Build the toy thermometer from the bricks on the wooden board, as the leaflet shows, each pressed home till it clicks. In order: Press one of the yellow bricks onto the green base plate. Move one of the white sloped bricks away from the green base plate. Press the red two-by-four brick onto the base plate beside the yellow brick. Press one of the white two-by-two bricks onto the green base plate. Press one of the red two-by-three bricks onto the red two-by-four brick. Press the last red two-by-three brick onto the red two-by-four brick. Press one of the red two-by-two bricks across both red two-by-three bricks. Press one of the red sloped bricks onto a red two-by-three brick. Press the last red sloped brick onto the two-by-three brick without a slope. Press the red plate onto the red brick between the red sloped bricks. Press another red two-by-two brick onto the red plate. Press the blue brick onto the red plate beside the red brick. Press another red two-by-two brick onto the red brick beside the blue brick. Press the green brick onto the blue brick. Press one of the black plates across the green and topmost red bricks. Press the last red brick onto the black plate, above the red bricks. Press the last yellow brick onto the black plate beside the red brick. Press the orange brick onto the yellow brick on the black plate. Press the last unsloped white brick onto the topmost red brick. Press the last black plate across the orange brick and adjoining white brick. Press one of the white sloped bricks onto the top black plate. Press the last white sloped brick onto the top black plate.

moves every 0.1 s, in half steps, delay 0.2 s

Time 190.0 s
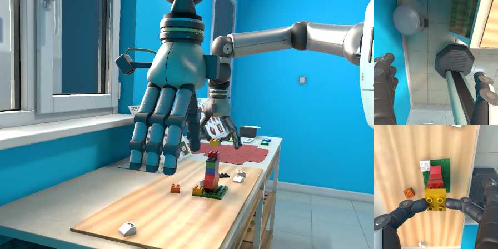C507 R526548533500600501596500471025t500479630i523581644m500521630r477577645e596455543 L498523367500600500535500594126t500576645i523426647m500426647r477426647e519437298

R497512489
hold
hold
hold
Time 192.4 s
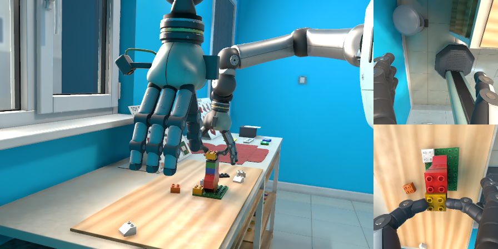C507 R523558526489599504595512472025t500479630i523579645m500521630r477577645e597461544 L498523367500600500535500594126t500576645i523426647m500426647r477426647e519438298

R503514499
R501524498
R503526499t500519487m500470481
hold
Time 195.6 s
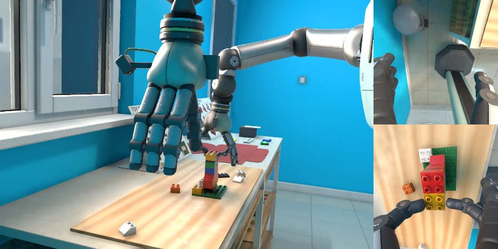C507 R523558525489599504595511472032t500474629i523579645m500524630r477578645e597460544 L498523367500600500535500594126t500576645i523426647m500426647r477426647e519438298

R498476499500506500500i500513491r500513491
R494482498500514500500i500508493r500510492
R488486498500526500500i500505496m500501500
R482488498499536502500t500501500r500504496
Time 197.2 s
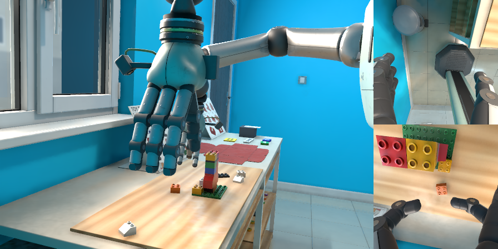C507 R505561524498599511484510402044t500468629i523600632m500530631r477602629e574462534 L498523367500600500535500594126t500576645i523426647m500426647r477426647e519437298

R479526499496570505500e468512477
R479528499496572505500
R482528498494570504500
R485528499492570504500
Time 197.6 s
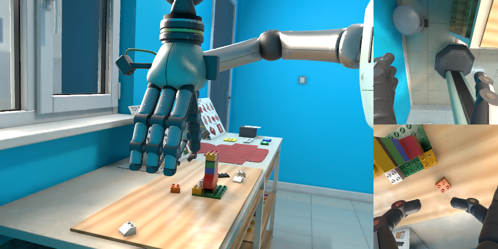C507 R500567524500600508435506424044t500468629i523600632m500530631r477602629e568466530 L498523367500600500535500594126t500576645i523426647m500426647r477426647e519438298

R487524500494568504500
R491522501494564504500
R494520500494554504500
R496516499495542503500
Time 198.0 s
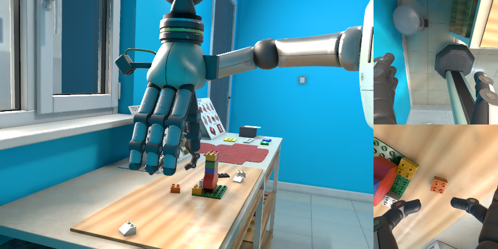C507 R496574524501600503405502468044t500468629i523600632m500530631r477602629e564473527 L498523367500600500535500594126t500576645i523426647m500426647r477426647e519438298

R498512499497530501500
R500508500497518501500
hold
R504500499
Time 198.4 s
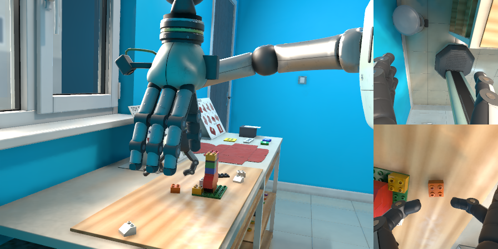C507 R495577524501600500400501497044t500468629i523600632m500530631r477602629e563478526 L498523367500600500535500594126t500576645i523426647m500426647r477426647e519438298

hold
hold
R503518499
R503538499502502501500t500503500i500503497m500498500e489516488
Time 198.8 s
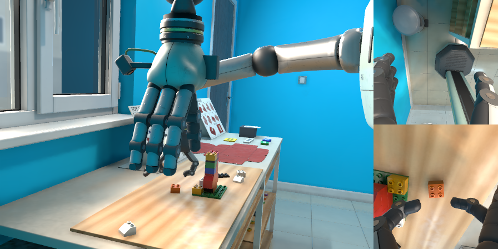C507 R495578524500600500400500499044t500468629i523600632m500530631r477602629e564479526 L498523367500600500535500594126t500576645i523426647m500426647r477426647e519438298

R503542499t500506500m500495500
R500532500t500506500
R502522501m500495500
R504514499t500503500m500495500
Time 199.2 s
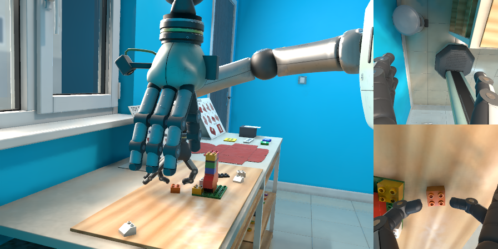C507 R495585523500600500400500500038t500471629i523599632m500527631r477602629e562482525 L498523367500600500535500594126t500576645i523426647m500426647r477426647e519438298

R503506499t500502500m500495500
Rt500502500m500495500
Rt500503500m500495500
Rt500504500m500500501
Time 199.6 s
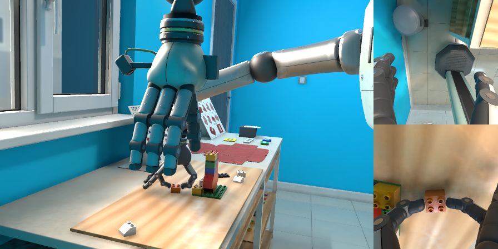C507 R495588523500600500400500500030t500475629i523599632m500523631r477602629e562484524 L498523367500600500535500594126t500576645i523426647m500426647r477426647e519438298

Rt500506497i500502498m500489495r500499501
Rt500513492i500499501m500478486r500497503
Rt500518488i500496503m500470478r500495505
Rt500517490i500495504m500472481r500494505
R502494501t500519489i500494504m500470480r500494505
R502488501t500520489i500493505r500494505
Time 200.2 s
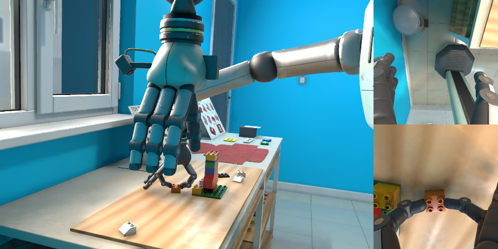C507 R495588523500600500400500500025t500477629i523596635m500520630r477600632e562484524 L498523367500600500535500594126t500576645i523426647m500426647r477426647e519438298

R503480499t500520488r500493505
R504470499t500520487i500494504
R504456499500502500500m500470479r500494504
R506442500498506499500r500494504
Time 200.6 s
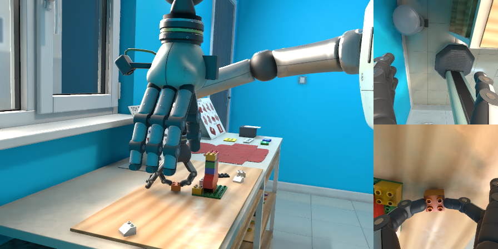C507 R495585523500600500400500499025t500477630i523589640m500519630r477592638e562483525 L498523367500600500535500594126t500576645i523426647m500426647r477426647e519438298

R511422499497510501500e512444515
R521408501500514500500e516420514
R534404501500516500500e528416518
R544408502500516500500e539430521
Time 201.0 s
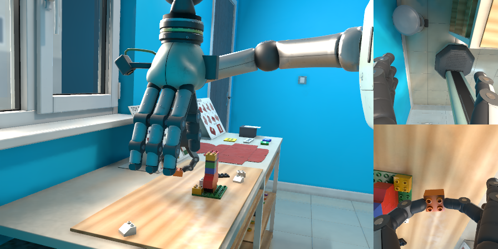C507 R496571524499600500400499505025t500477630i523586642m500519630r477586642e565475528 L497523367500600500535500594126t500576645i523426647m500426647r477426647e519438298

R558416502498516499500e551440525
R570424504499516497500e558438523
R581444504499516497500e567452526
R583464502498514499500e570478530
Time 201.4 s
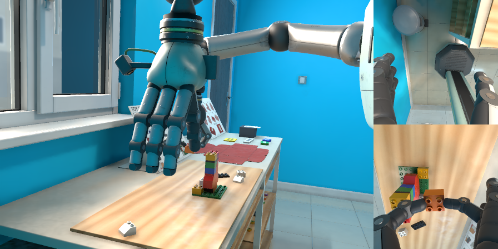C507 R505553524499600500401499516024t500476630i523586642m500519630r477585643e575458534 L498523367500600500535500594126t500576645i523426647m500426647r477426647e519438298

R565492502498512499500e553500524
R541512503501508498500e525510513
R521514501e507506504
hold
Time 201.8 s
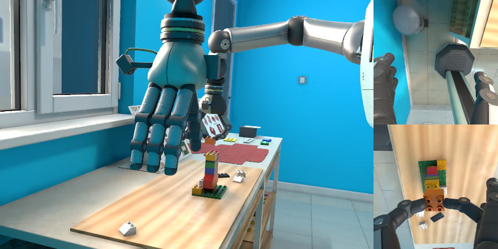C507 R522546525499600500404499527024t500476630i523586642m500519630r477585643e591452540 L498523367500600500535500594126t500576645i523426647m500426647r477426647e519437298

hold
hold
Rt500521485i500499500m500471480r500501499
hold
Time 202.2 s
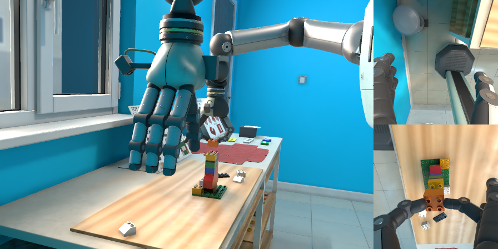C507 R523547525500600500404500528024t500476630i523586642m500519630r477585643e592453541 L497523367500600500535500594126t500576645i523426647m500426647r477426647e519437298

R498504499499500496500i500498501
R492512497500500487500i500496502r500498501
R493518496500500487500
R495518496500500494500
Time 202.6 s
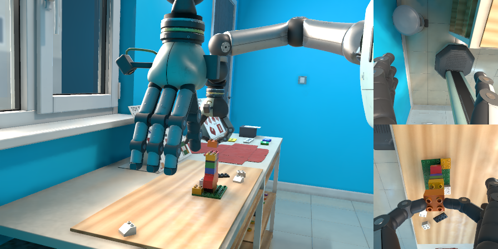C507 R523548525503600500404503528024t500477630i523584642m500519630r477585642e591453540 L498523367500600500535500594126t500576645i523426647m500426647r477426647e519437298

R502516501i500498501r500497501
R504510501
R503506499
R501504496i500498500r500497501
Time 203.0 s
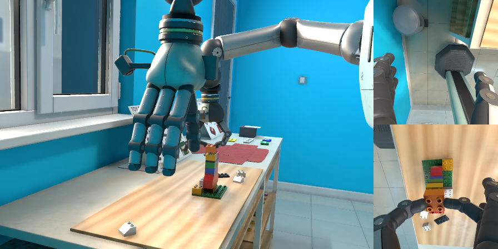C507 R522552525508600500404507528024t500477630i523581644m500519630r477582644e585454538 L497523367500600500535500594126t500576645i523426647m500426647r477426647e519437298

R502502494
R505500497
R506500502i500499501m500470481r500498501
R503500505
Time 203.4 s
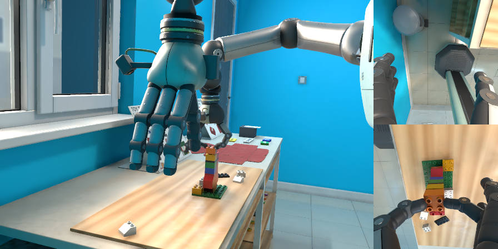C507 R522553524507600500404507528024t500477630i523579645m500519630r477579644e585455538 L498523367500600500535500594126t500576645i523426647m500426647r477426647e519437298

R499500504
R497500501
R498500499
R501502496
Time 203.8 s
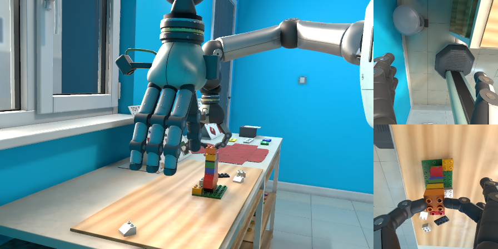C507 R522553525507600500404507528024t500477630i523578645m500519631r477578645e585455538 L498523367500600500535500594126t500576645i523426647m500426647r477426647e519437298

R503508497
R503518499
R502520501
R502516501
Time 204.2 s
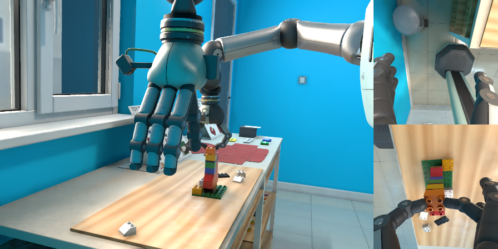C507 R522553525507600500404507528024t500477630i523578646m500519631r477577645e585455538 L498523367500600500535500594126t500576645i523426647m500426647r477426647e519437298

Rt500520487m500470479
hold
hold
R503506499t500511495m500483492
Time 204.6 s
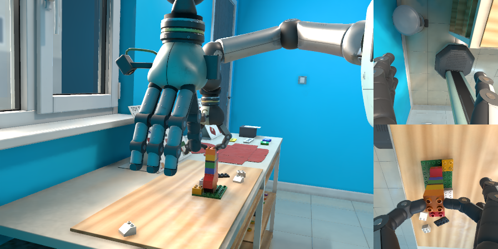C507 R522554525507600500404507528025t500476629i523578646m500519630r477577645e584456538 L498523367500600500535500594126t500576645i523426647m500426647r477426647e519437298

R503498499t500501500m500499501
R503496499t500499500m500500501
Rm500501501
Rt500499500m500502500
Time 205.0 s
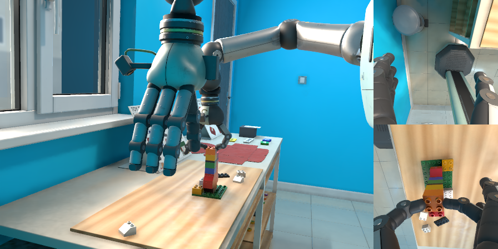C507 R522554525507600500404507528025t500475629i523578646m500518630r477577645e584455538 L498523367500600500535500594126t500576645i523426647m500426647r477426647e519437298

Rm500503500
R503492499t500495500i500502499m500507500r500502499
R503486499t500493500i500513493m500510500r500513493
R502478501i500514492m500509500r500517491
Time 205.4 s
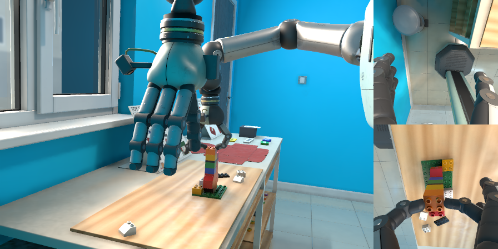C507 R522554525507600500404507528027t500475629i523578646m500520630r477577645e585455538 L498523367500600500535500594126t500576645i523426647m500426647r477426647e519437298

R502472501i500514492r500516490e499484496
R507474504500496500500t500498500i500512491r500513491e501484496
R511480510501490498500i500511492r500506495e504490499
R517480520501480498500i500505496e508490501
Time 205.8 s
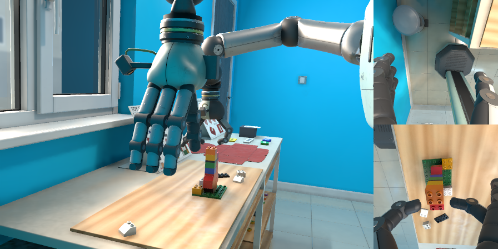C507 R522549525507600500404507527043t500468629i523593637m500529630r477595636e585453538 L498523367500600500535500594126t500576645i523426647m500426647r477426647e519437298

R518478529500470500500i500507493r500504496e514486502
R524480535500458500500i500504496r500504496
R527484540501448498500i500504496
R530490544501438496500
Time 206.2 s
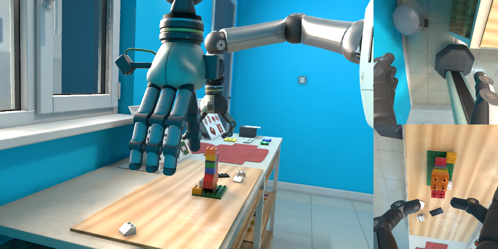C507 R525544530507600501401507509044t500468629i523599632m500530630r477599632e589450539 L497523367500600500535500594126t500576645i523426647m500426647r477426647e519437298

R529494545501432498500i500504496
R531500546501430498500e527494507
R531502546501428498500e527496507
R531506546501428498500e527500507
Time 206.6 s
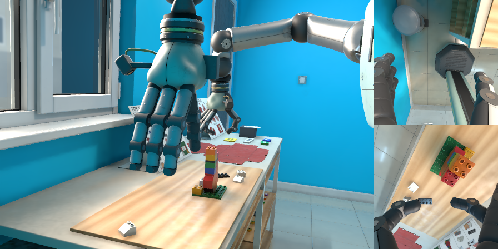C507 R531543540507600505408509462044t500468629i523598633m500530630r477602629e595449541 L498523367500600500535500594126t500576645i523426647m500426647r477426647e519437298

R530510544501428498500e527502507
R530512544499426497500i500504496
R528514543499430497500
R528516543501430498500
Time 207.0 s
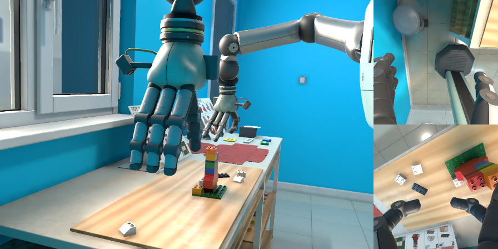C507 R538545551505600508442509419044t500468629i523598633m500530630r477602629e603449543 L498523367500600500535500594126t500576645i523426647m500426647r477426647e519438298

R530518544501428498500i500506494e530520510
R529520541499430497500e526528511
R527524540499428497500e524532510
R527526539499428497500i500504496e527532509
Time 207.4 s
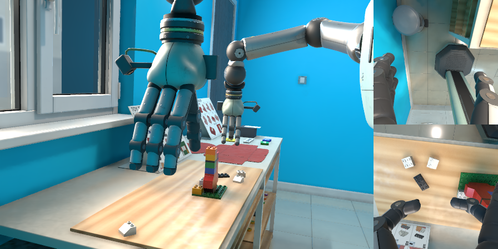C507 R543548559503600509485509402044t500468629i523598633m500530630r477602629e610452545 L498523367500600500535500594126t500576645i523426647m500426647r477426647e519438298

R525526538499428497500e521530507
R525528538499426497500e517530506
R524530537499428497500e511524504
R524532535499428497500e509524503
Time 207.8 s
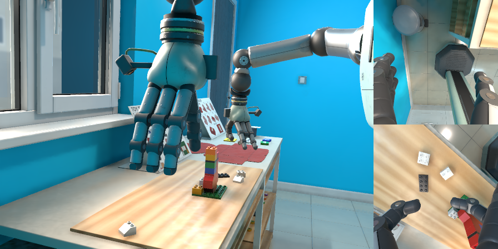C507 R549555569500600507545506411044t500468629i523599633m500530630r477602629e616459547 L498523367500600500535500594126t500576645i523426647m500426647r477426647e519437298

R521534532499430497500i500504496e501520503
R520538530497430497500e495522503
R518540527497430497500e491520501
R517542525497434497500e487524502
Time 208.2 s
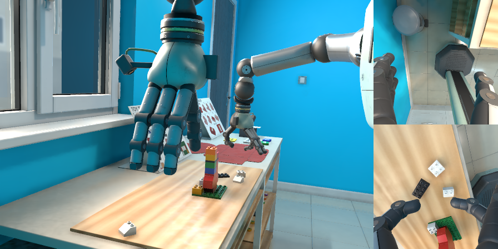C507 R554563577499600504584503447044t500468629i523598633m500530630r477602629e619464548 L498523367500600500535500594126t500576645i523426647m500426647r477426647e519438298

R513540519499442497500i500504496e481524500
R509536511498454499500
R506530506498464499500
R504522501500476500500e489514501
